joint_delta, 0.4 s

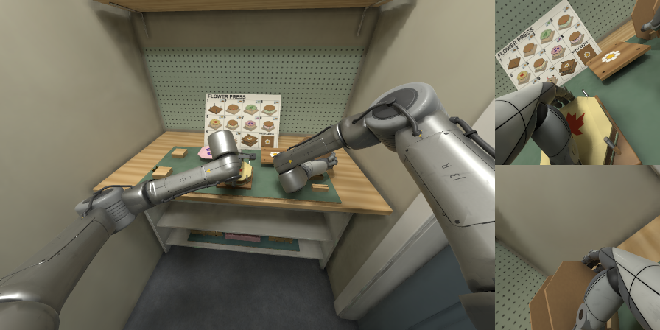R joints 104 35 -126 86 -143 93 42, 786 -287 86, 99 -15 -6, -15 -99 0, 104, tips 7 -26 126, 25 125 126, 6 126 126, -12 124 125. L joints 62 34 -54 108 32 -90 70, 700 47 43, 11 -4 -99, -99 6 -12, 104, tips 7 22 127, 25 -123 128, 7 -123 129, -11 -126 123. Torso joints 517. Base. Head 1 34. Camera 142 1 455, 83 1 -56, 1 -100 0

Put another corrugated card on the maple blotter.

R500499501498501501500500t499504502i500495503m500498501r501499500 L498500499500498501500500t496493502i500504502m500503500 B500500500
